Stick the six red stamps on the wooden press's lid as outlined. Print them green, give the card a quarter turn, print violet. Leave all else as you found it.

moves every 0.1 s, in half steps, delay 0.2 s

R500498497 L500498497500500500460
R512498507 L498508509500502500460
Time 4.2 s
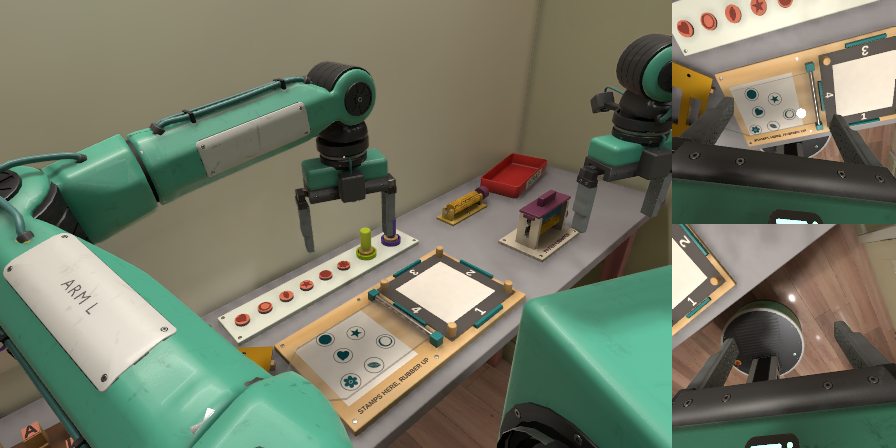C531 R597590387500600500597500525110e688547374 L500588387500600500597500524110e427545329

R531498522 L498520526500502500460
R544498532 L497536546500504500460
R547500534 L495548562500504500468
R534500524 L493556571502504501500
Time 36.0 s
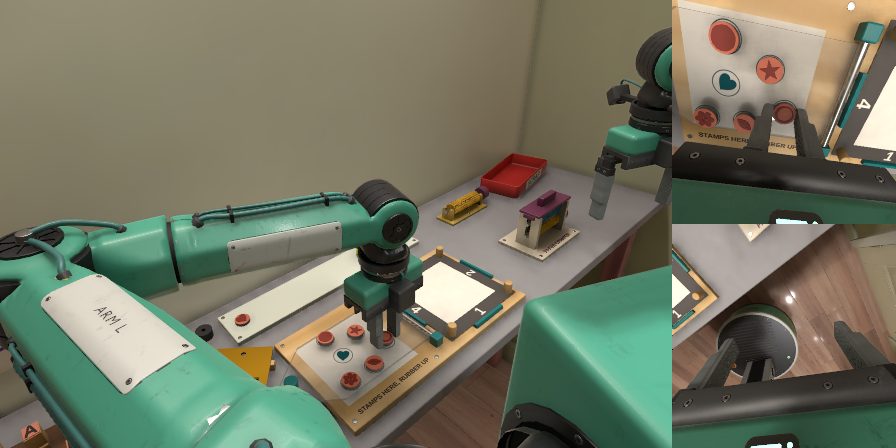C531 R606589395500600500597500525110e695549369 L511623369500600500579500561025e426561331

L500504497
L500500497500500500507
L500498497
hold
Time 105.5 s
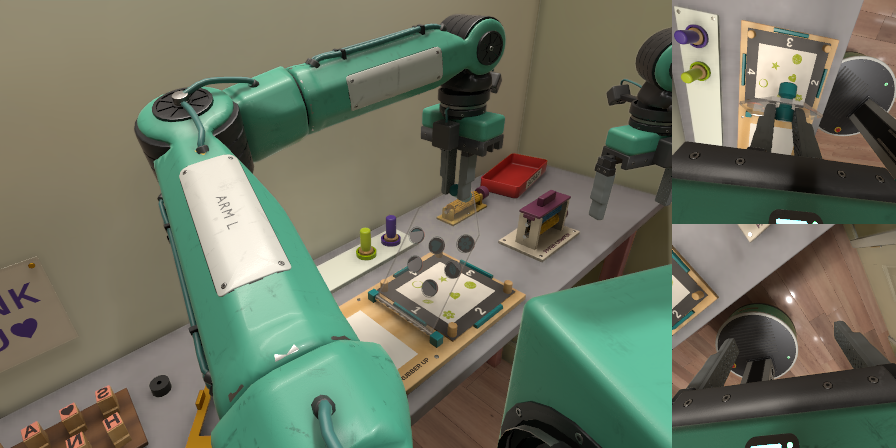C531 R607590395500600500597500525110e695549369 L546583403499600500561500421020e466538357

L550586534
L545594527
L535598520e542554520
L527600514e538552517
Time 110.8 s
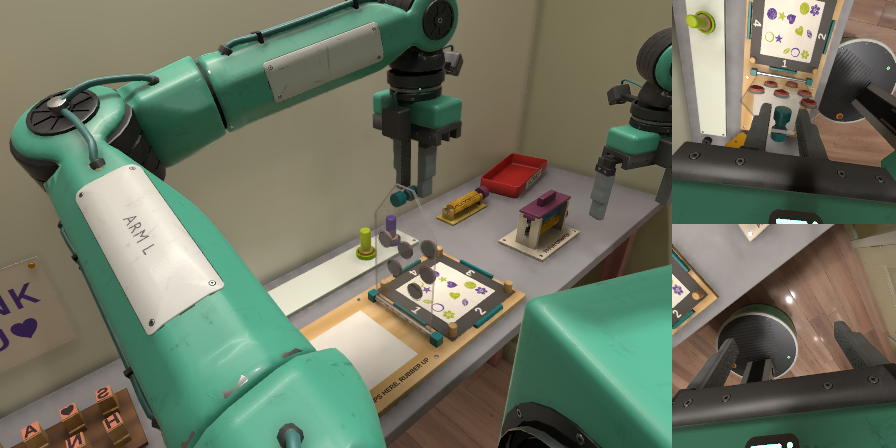C531 R607590395500600500597500525110e695549369 L524570386500600500561500421029e443533342

hold
hold
L500498497500500500490
hold
hold
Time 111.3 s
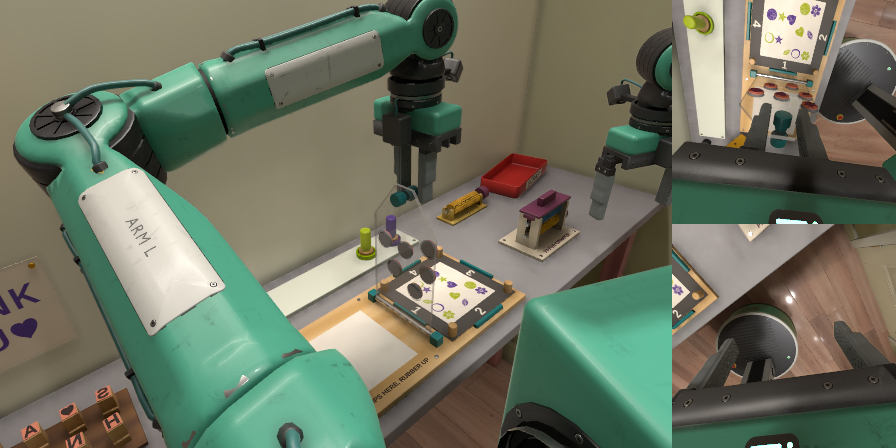C531 R607589395500600500597500525110e695549369 L524571386500600500561500421029e443534342

L500498497500500500497
hold
L498498496500500500496
L495498494500500500508
L479498481
L457500464
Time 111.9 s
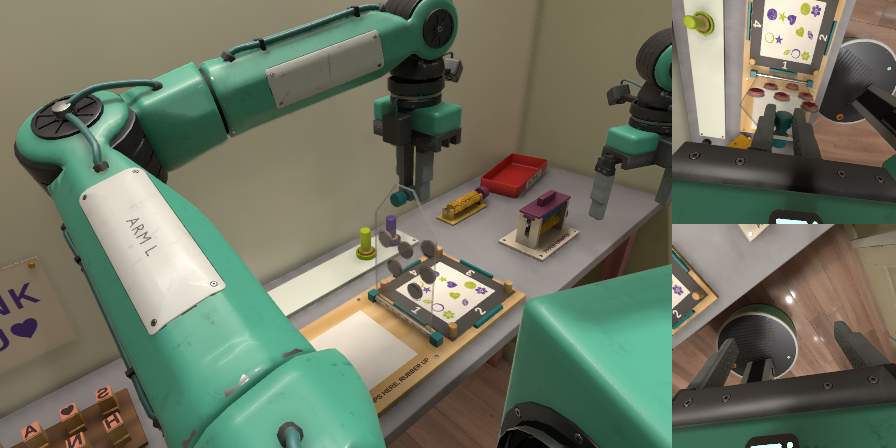C531 R607589395500600500597500525110e695549369 L524571386500600500561500421019e443534341

L433506446
L418514433e427516431
L414526431
L419536432
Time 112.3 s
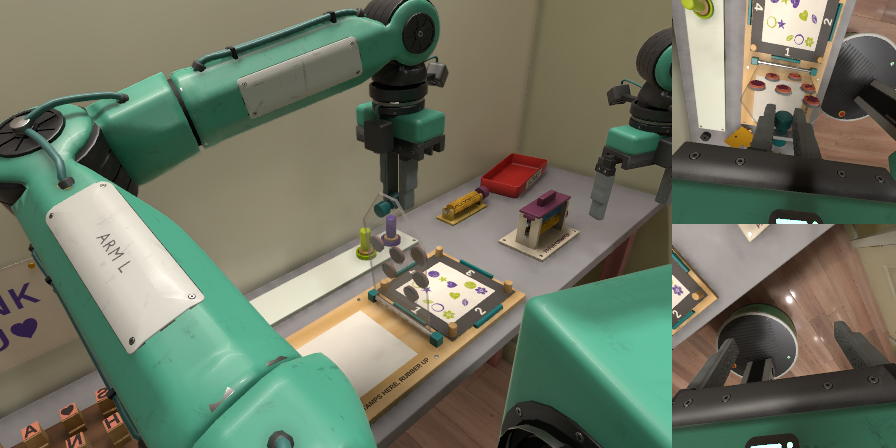C531 R607590395500600500597500525110e695549369 L513572378500600500561500421020e431536331

L422548434
L427556438
L433566443
L439574448
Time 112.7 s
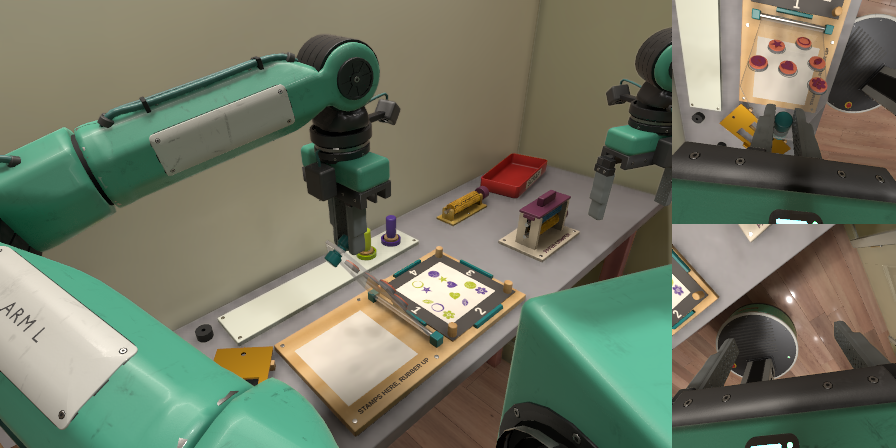C531 R606589395500600500597500525110e695549368 L496582364501600501561500421020e416545313

L447582454e467542431
L454588459e474538436
L461592465e481538447
L471596469
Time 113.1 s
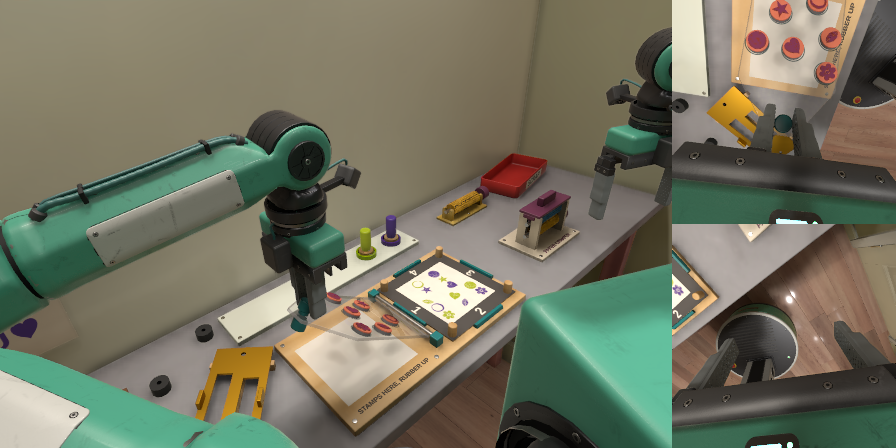C531 R606589395500600500597500525110e695549368 L484599355501600501561500421020e408555296

L480582477
L488564483
L493540487
L494522488496498502510
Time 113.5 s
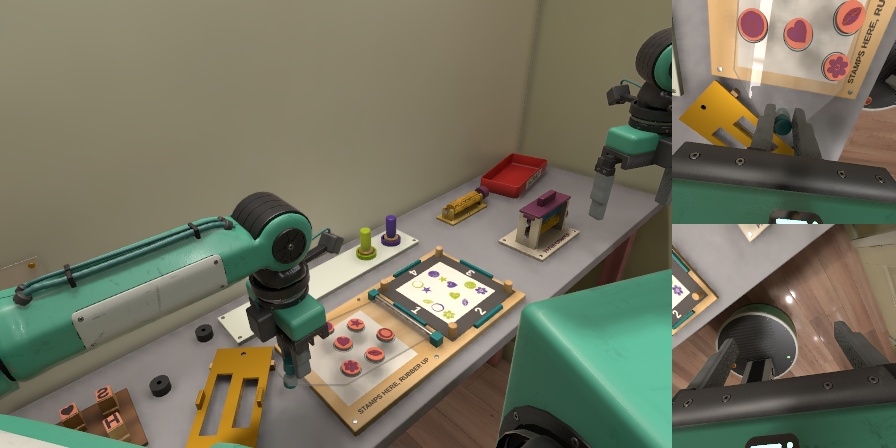C531 R607589395500600500597500525110e695549369 L479618351501600502561501421020e406562290

L496508489
L496502489
hold
hold
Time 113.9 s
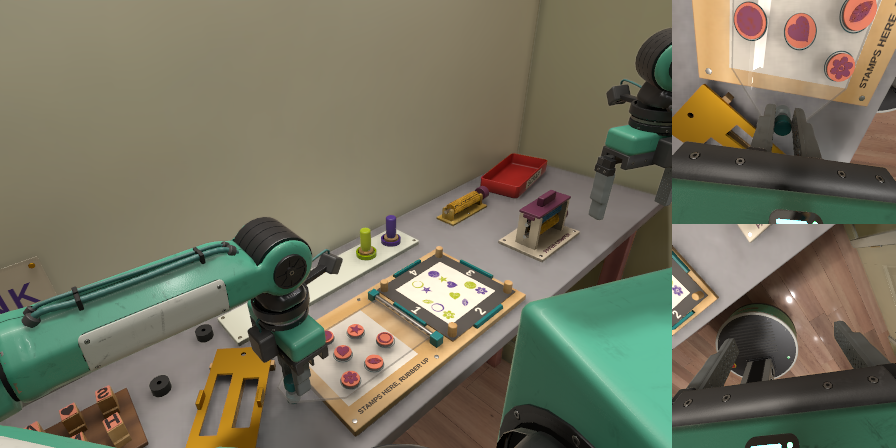C531 R607590395500600500597500525110e695549369 L478623351501600502561501421020e406564289

hold
L498496499499500502500
L500484503
L500466503
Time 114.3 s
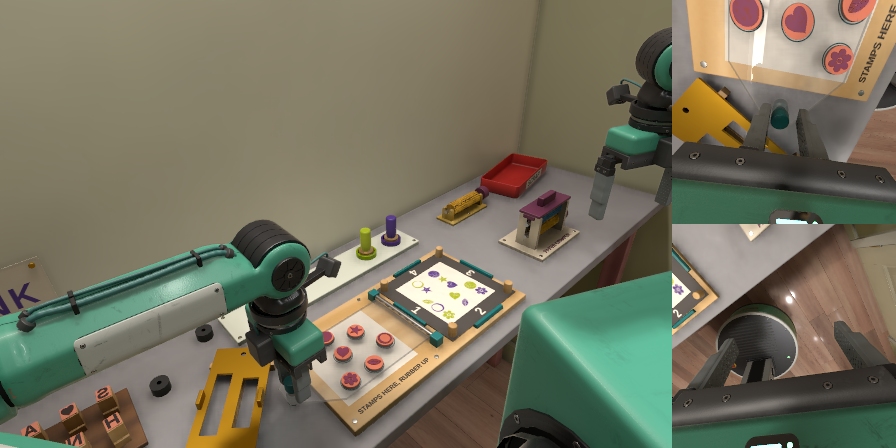C531 R606589394500600500597500525110e695549369 L478623349501600500562500421030e406564289

L500446500
L501434498500500500530
L501424498e502468504
L500420500
